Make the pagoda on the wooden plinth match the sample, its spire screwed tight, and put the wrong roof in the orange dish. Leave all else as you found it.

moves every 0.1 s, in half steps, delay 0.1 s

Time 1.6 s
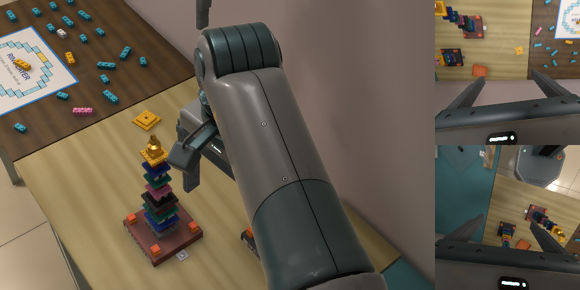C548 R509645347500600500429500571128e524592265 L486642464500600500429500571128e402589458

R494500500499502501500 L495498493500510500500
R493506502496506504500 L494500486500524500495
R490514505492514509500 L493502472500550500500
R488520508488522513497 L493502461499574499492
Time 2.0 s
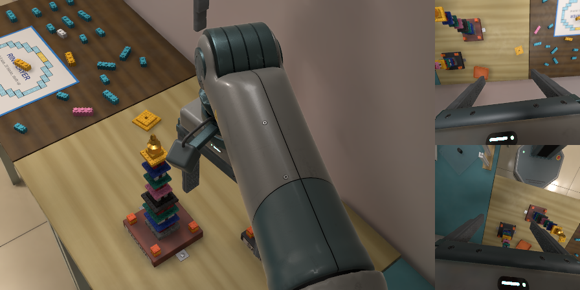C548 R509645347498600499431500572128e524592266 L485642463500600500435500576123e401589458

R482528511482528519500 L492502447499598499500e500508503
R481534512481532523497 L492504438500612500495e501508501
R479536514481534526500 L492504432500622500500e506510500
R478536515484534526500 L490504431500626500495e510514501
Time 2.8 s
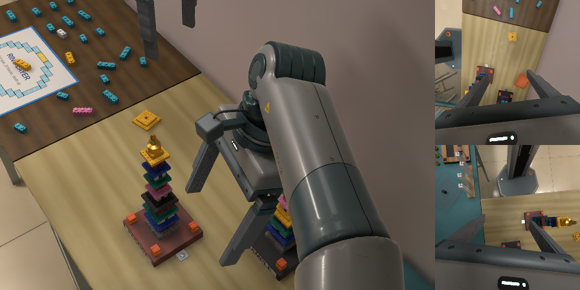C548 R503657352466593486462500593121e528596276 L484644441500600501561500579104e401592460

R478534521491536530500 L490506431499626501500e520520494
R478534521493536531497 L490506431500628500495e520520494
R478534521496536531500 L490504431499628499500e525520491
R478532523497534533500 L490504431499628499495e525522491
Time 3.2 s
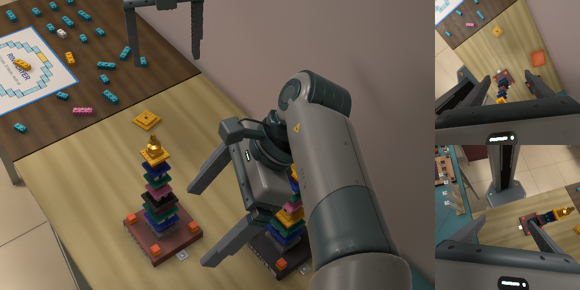C548 R500664355447584490483500599118e530602277 L482646429500600501599500514094e404595459

R478532523498534531500 L489504430499626501500e522506485
R480532525500534533497 L489504430500626500495e521494481
R480532525501536531500 L490504431500626500500e523498481
R483532525504536531500 L490504431500628500495e528512482
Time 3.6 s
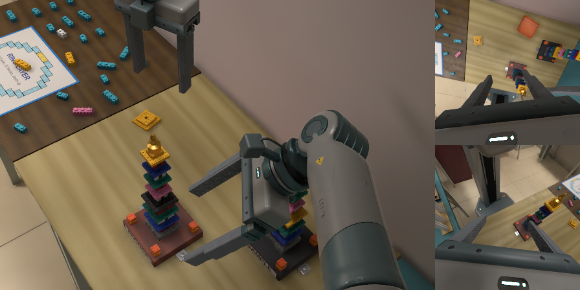C548 R496670360431572502503500600115e532610275 L481647417500600501581501441084e408596457

R484530526504536531500 L490504431499628501500e529514481
R484532526507536531500 L490504431499628501495e525498476
R483532528510536531500 L490504431499626501500e525500476
R484530526511534529496 L492504432500624500497e527508476
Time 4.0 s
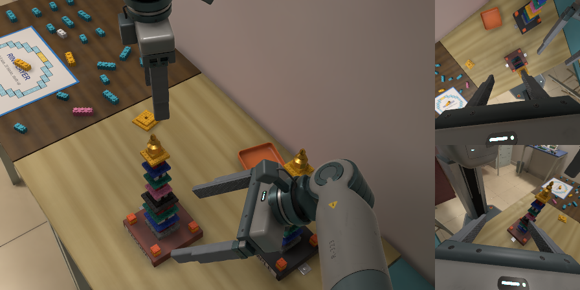C548 R494676364421557520525500597115e532618269 L480648405500600501517501401074e412597454

R485530527511534529500 L492504438499614499500e530518479
R487530529512534531495 L492504447499600499500
R488530530514536529500 L493502461499576501500
R490530529515536528500 L493502472499552501500
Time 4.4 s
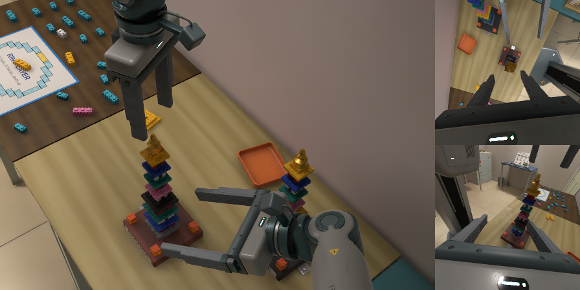C548 R492681369418540540544500590110e531627263 L479649395500600500452501412071e416598450

R491530527517536526500 L495498485500526500500
R492530526519536526497
R492528526521536525500 L496498499500502500500
R492528526522536523500
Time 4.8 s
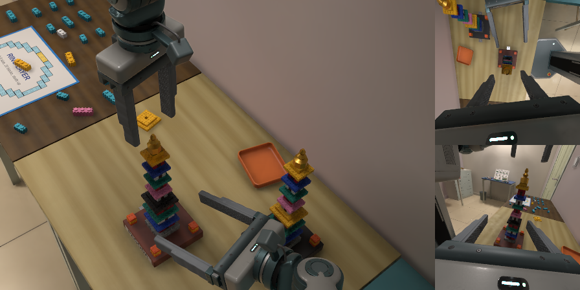C548 R490687374424522561562500578107e529636257 L479649392500600501438500422071e418599448

R494526521521532522500
R495524520519528518500
R498518514513522512500
R498512511510516507500
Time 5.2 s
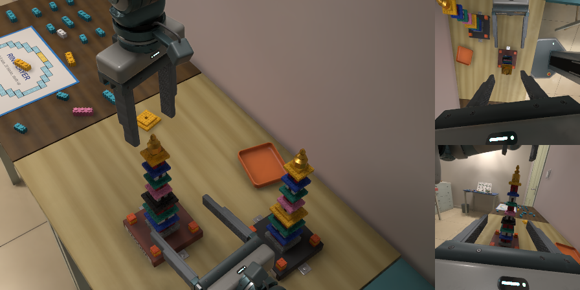C548 R490692378435504576576500565107e526646253 L479649392500600500438500422071e418600448

hold
hold
hold
hold
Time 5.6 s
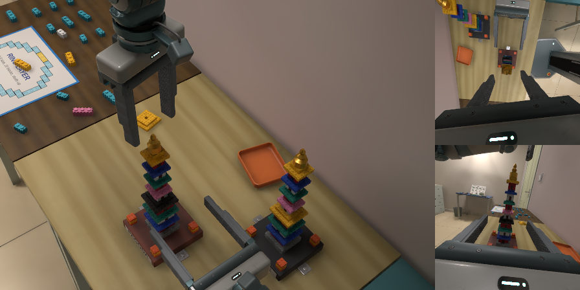C548 R490693379439501579579500561107e525649252 L479649392500600500438500421071e418600448

hold
L497498500
R493496499 L494496500
R493494499
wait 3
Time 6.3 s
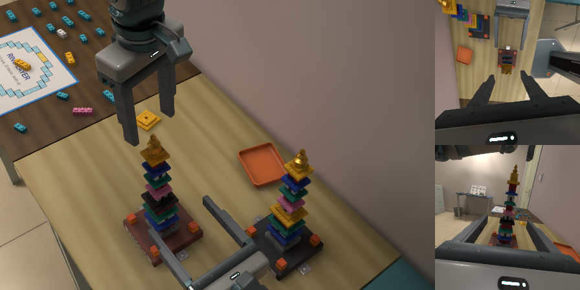C548 R489693379439501579579500561107e525649252 L479649392500600500438500421071e418599448

L497506500500500500494
L497514500500500500481
L497530500
L499542501500500500487
L499550501
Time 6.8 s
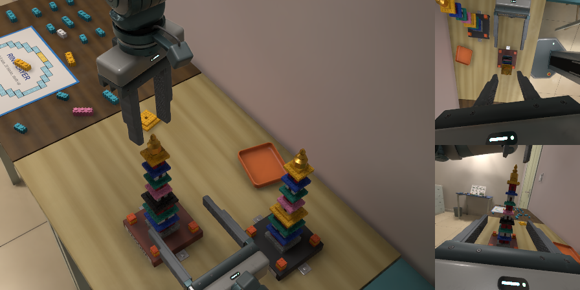C548 R489693379439501579579500561107e525649252 L479651392499600500438500421052e418601449

L499550501499500499495e500528508
Re503498506 L499542501
R497498500 L496528502
L497514500
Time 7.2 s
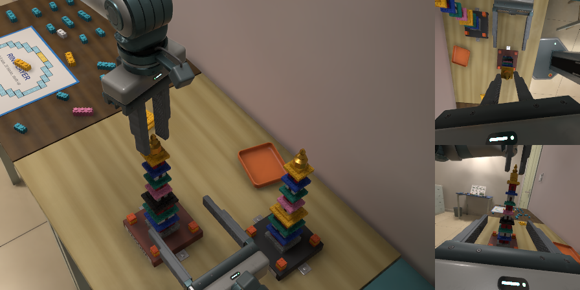C548 R489693379439501579579500561107e525649252 L479660392500600500438500421034e419606450

hold
hold
L497498500500500500478
hold
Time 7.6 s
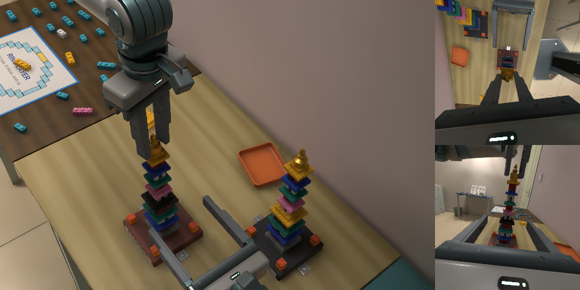C548 R489693379439501579579500561107e525649252 L479662393500600500438500421034e419607451

hold
hold
hold
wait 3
L496498499501492499500
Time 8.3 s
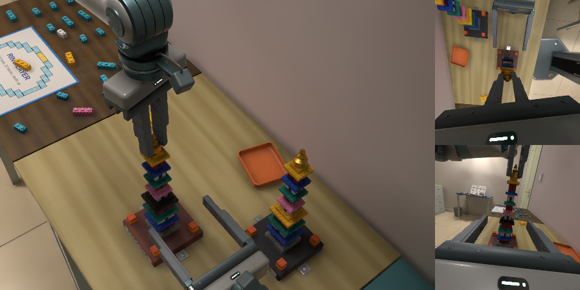C548 R489693379439501579579500561107e525649252 L479662393500600500438500421023e419607451

L496498499501454499500
L496498499500408500500
L496498499500374500500e494476497
L496498499500362500500
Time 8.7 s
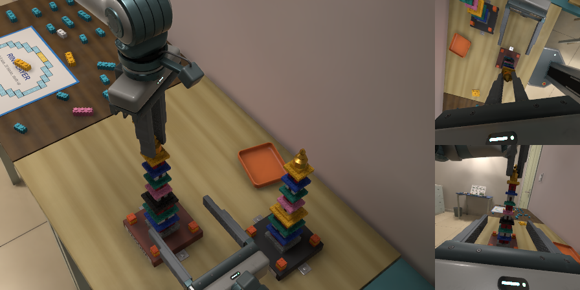C548 R489693379439501579579500561107e525649252 L479662393500600500466500406023e418606451

L496498499500360500500
L496498499500362500500e494472495
L496498499500362500500
L496498499500362500500
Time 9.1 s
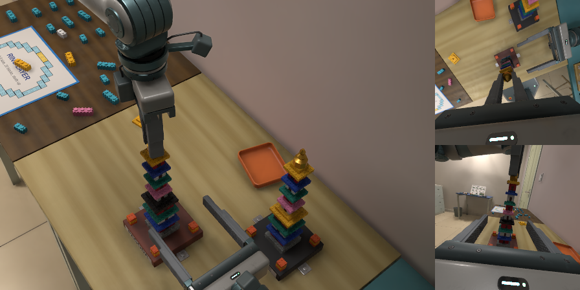C548 R489693379439501579579500561107e525649252 L479662392500600500547500412023e417601450

L496498502500362500500e494468492
L496498502500362500500
L494498500500360500500e493462490
L494498500500360500500
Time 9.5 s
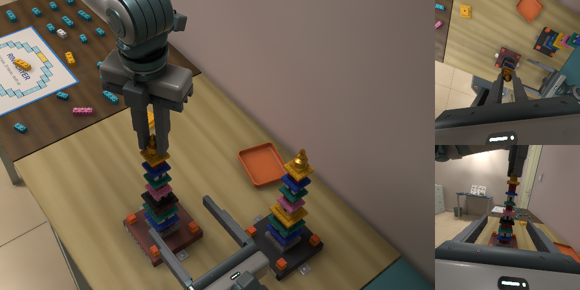C548 R489693379439501579579500561107e525649252 L479662392500600500597500475023e416595449

L494498500500362500500e494460486
L494498500500362500500
L494498500500362500500e492458482
L494498500500362500500
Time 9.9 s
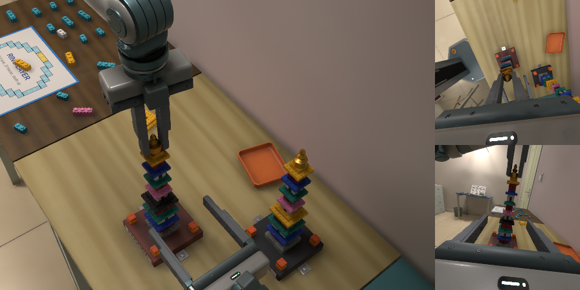C548 R489693379439501579579500561107e525649252 L480662392500600500583500555023e414588447

L494498500500362500500e492454476
L494498500500362500500
L494498500500362500500e493452469
L493498499500362500500
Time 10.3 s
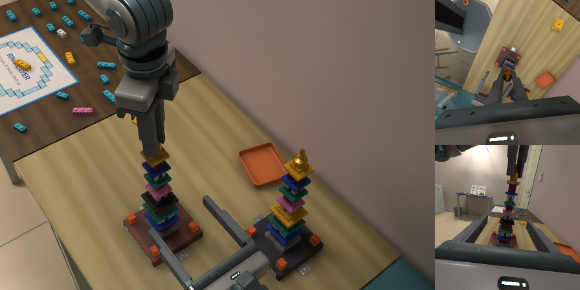C548 R489693379439501579579500561107e525649252 L480662392501600500515500599023e412580444

L493498499500362500500e494450462
L493498499499362501500
L493498499499362501500e497450456
L493498499499362501500
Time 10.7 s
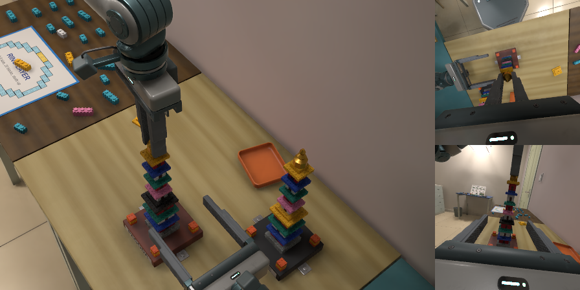C548 R489693379439501579579500561107e525649252 L480662393501600500437500578023e410571438

L493498499500362500500e497450448
L493498499500362500500
L494498497500362500500e499452436
L494498497500368500500
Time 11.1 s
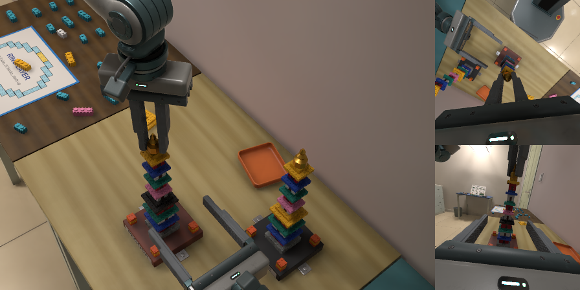C548 R489693379439501579579500561107e525649252 L479662393500600500400500506023e409562430

L494498497500406500500
hold
hold
hold
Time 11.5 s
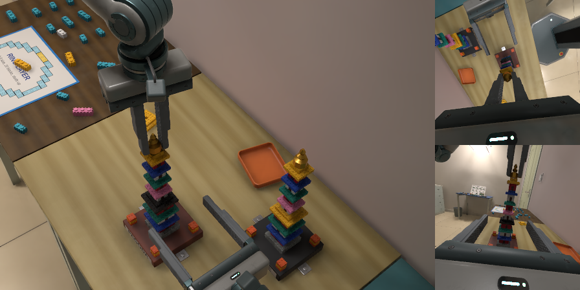C548 R489693379439501579579500561107e525649252 L479662393500600500410500456023e408556422

hold
L496498499500550500510e508520521
L496498499500600500500
L496498499500638500500e511554562
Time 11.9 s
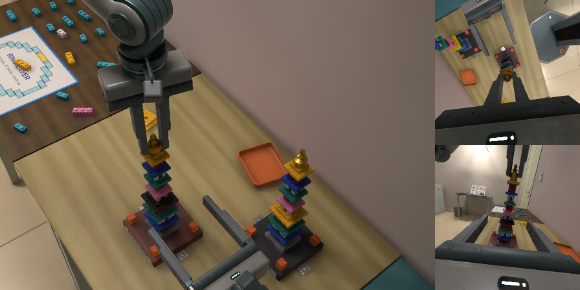C548 R489693379439501579579500561107e525649252 L479662392500600500405500468033e408556422

L496498502500648500500
L497498500500650500500e513560556
L499498499500650500500
L499498499500648500500e516560545
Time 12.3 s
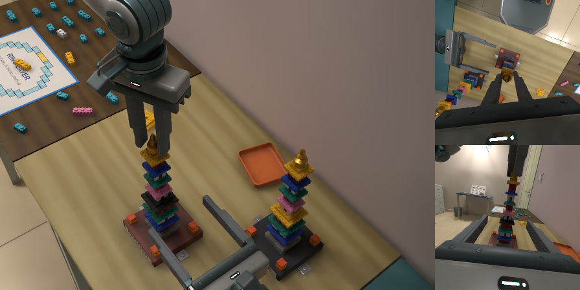C548 R489693379439501579579500561107e525649252 L479662392500600500415500553033e409566433

L497500500500648500500
L497498500500648500500e514558535
L497498500500648500500
L497498500500648500500e515554525
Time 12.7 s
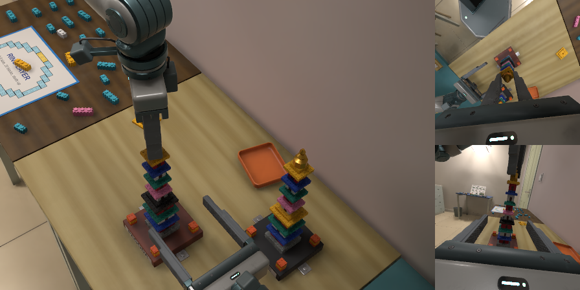C548 R489693379439501579579500561107e525649252 L479662392500600499489501599033e411576441

L497498500500648500500
L497498500500650500500e515550519
L497500500501650499500
L496500499501650499500e513546515
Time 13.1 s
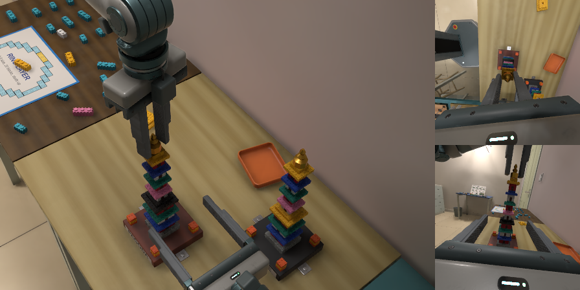C548 R489693379439501579579500561107e525649252 L479661392500600499571501571033e413585446

L496500499500648500500
L497498500500646500500e513542509
L497498500500644500500
L497498500500642500500
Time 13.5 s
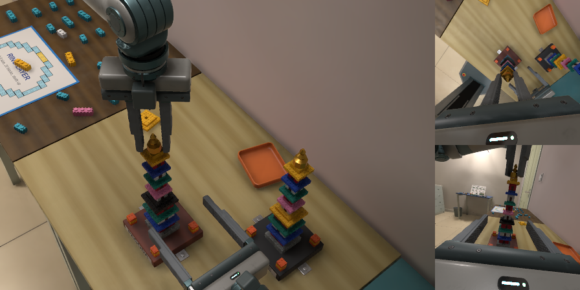C548 R489693379439501579579500561107e525649252 L479662393499600500599501490033e415593449

L497498500500642500500e512538505
L497498500500642500500
L497498500500642500500e509530503
L496500499500642500500
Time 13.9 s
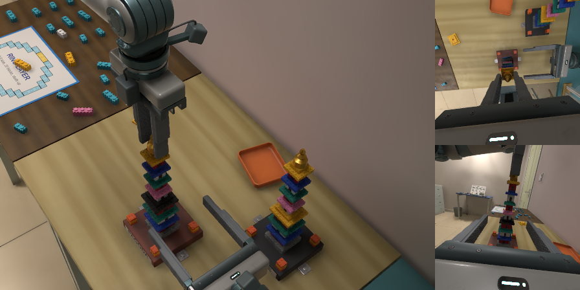C548 R489693379439501579579500561107e525649252 L479661393499600500557500418033e417599450

L496498499499642499500
L497500500499642499500e509532503
L497498500499642499500
L497498500500616500500
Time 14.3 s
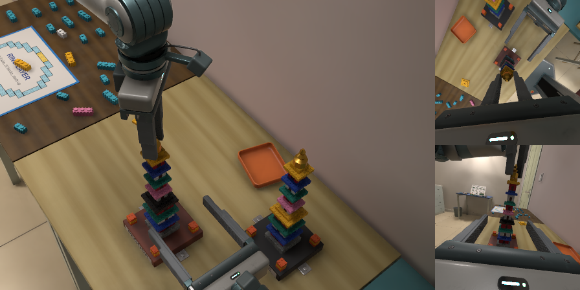C548 R489693379439501579579500561107e525649252 L479662392500600500475500403033e418605451

L496498499500570500500
L497498500
hold
hold
